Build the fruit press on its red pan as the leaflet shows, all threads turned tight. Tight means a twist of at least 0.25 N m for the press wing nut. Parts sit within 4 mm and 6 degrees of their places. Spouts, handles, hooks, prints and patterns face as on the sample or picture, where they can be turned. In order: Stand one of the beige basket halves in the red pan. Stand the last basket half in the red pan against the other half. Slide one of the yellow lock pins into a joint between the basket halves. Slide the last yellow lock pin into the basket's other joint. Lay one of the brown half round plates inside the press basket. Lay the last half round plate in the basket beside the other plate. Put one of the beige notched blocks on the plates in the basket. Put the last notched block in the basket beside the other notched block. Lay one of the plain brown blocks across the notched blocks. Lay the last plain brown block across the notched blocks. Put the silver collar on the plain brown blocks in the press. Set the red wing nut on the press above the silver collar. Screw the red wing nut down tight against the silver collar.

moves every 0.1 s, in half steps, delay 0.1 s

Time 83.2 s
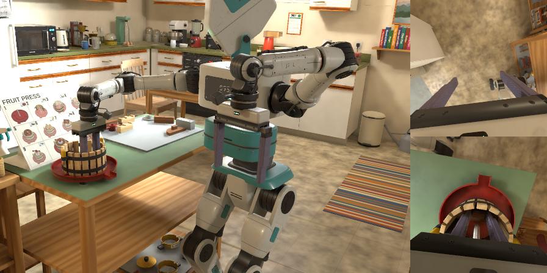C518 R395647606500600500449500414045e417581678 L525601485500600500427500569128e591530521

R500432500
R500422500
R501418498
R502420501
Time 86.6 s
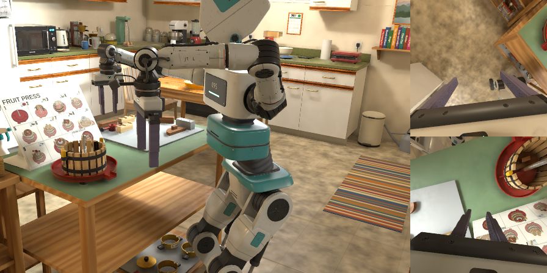C518 R399614674500600500418500443045e446569728 L464601507500600500463500593128e539530512

R553506560500492500500
R550508556500494498513
R540508542500494498500
R528506530
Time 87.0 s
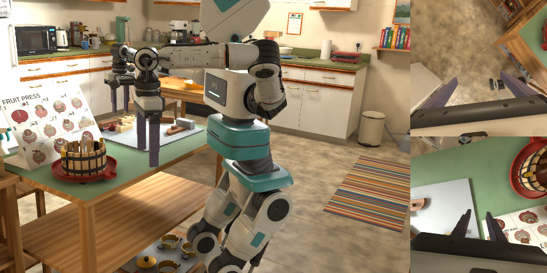C518 R410615686499600500421500439045e456570741 L464601507500600500463500593128e539531512

R520506523500498498500
R520506523500496498500
R520506523
R523506525500498500500
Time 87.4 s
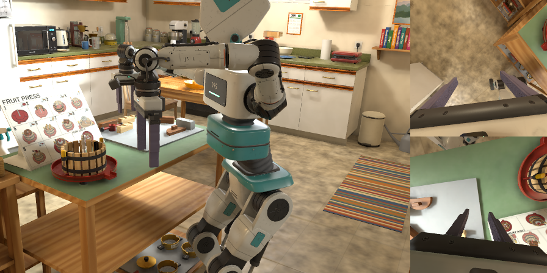C518 R415617692500600500423500436058e462571747 L464601507500600500463500593128e539531512

R530508533500496500500
R540512544502494500500
R553516558502492500500
R563520568500490498500
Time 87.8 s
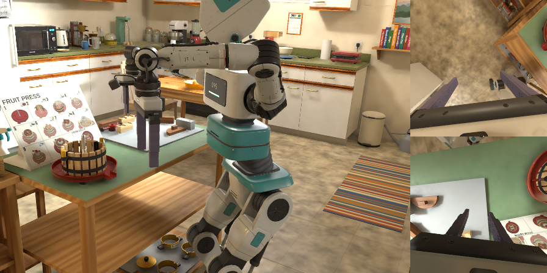C518 R422618699500600500425500434058e471572753 L464601507500600500463500593128e539531512

R566524574500490498500
R568526575500490500500
R568528575500490500500e610504527
R568528573500490498500e611506517
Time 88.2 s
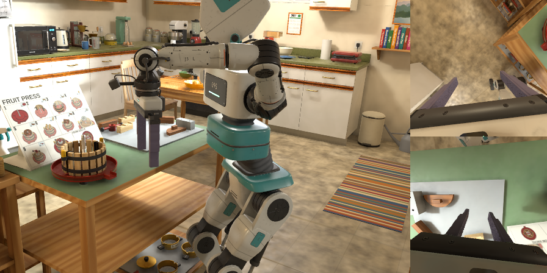C518 R436624715499600500430500428058e493571762 L464601507500600500463500593128e539531512

R566532574500492498500e607506508
R566534574502492498500e610504501
R565536572502490500500e606504492
R563540570500490500500e599504485
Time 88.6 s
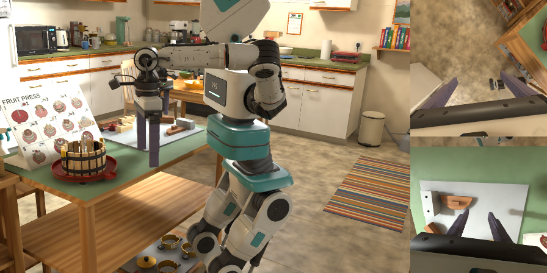C518 R451631732500600500435500424058e518573764 L464601507500600500463500593128e539530512

R556544563500492500500e582502482
R545546551502494500500e564502483
R530540533502496500500e537502490
R515528518e517502495
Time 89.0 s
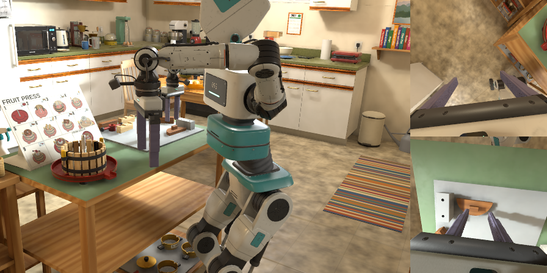C518 R463640745500600500440500420058e537574760 L464601507500600500463500593128e539531512

R505514505e504500499
hold
R500500500
hold
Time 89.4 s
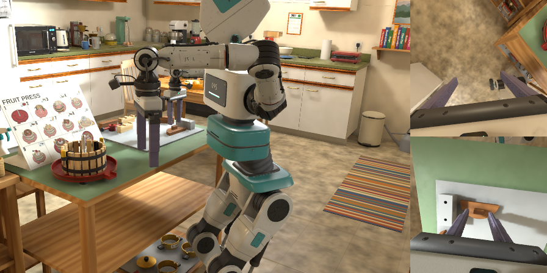C518 R465644747500600500441500419058e539574759 L464601507500600500463500593128e539531512

hold
R500508500500498498500
R500516498
R500524498
R500528500
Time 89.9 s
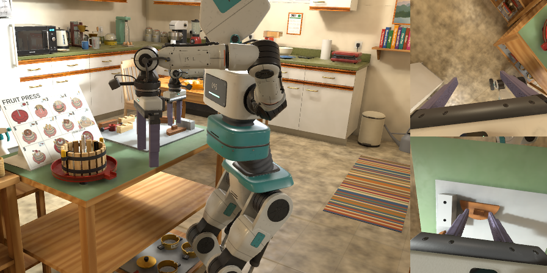C518 R465646747501600500442500419058e539574760 L464601507500600500463500593128e539531512

R500524500
R500518500
hold
hold
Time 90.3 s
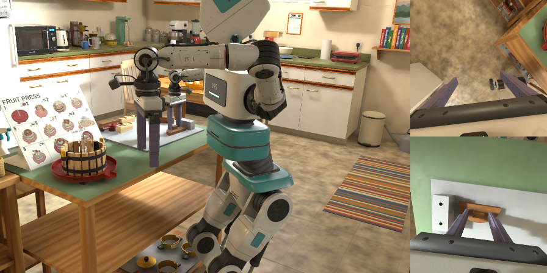C518 R465651747501600500442500419058e538574760 L464601507500600500463500593128e539531512

hold
R500500500500500500460
R500500500500500500460
R500500500500500500460
hold
R500500500500500500460
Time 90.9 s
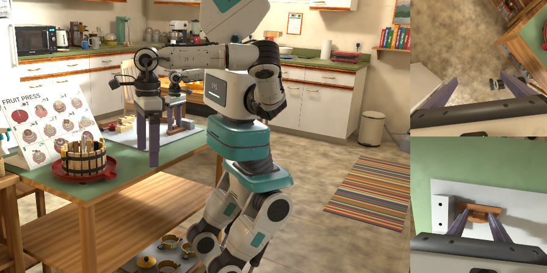C518 R465651747501600500442500419053e538574760 L464601507500600500463500593128e539531512

R500500500500500500466
hold
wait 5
R498488498e502508500
R493474493
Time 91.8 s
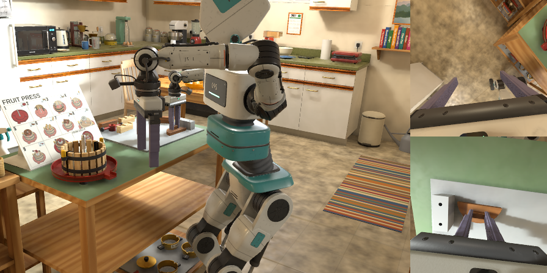C518 R465651747501600500442500419034e538574760 L464601507500600500463500593128e539531512

R478462477
R460454458500498500500
R445456441
R435464430e404502519
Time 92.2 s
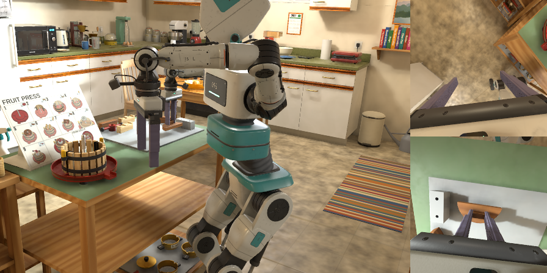C518 R459642741500600500442500418034e533574762 L464601507500600500463500593128e539530512

R432470426e393506513
R432472425498498500500e391502505
R434474422e390498497
R433478420500498500500
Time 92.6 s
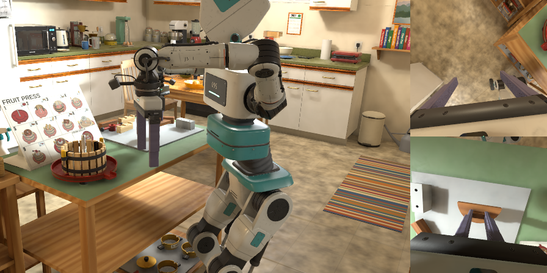C518 R444636724501600500443500418034e510574764 L464600507500600500463500593128e539530512

R433480420500498500500
R435480420
R437482420498498502500
R439484417
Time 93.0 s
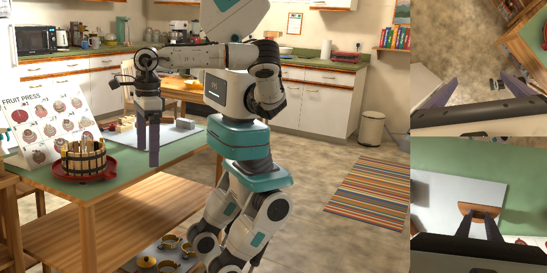C518 R430631707501600500444501417034e485573760 L464601507500600500463500593128e539530512

R439484415500498502500
R439484415
R441484415498498500500e420490435
R443486415498498500500e427486431
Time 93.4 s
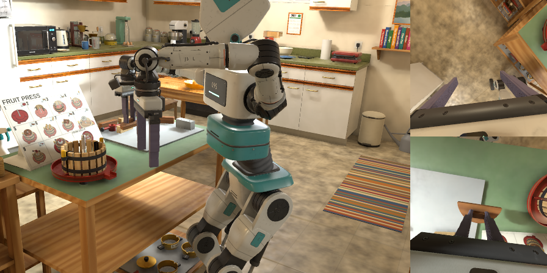C518 R416628688501600500445501417034e464572748 L464601507500600500463500593128e539530512

R444486412
R444488412500498502500
R446488410
R448490410498498502500
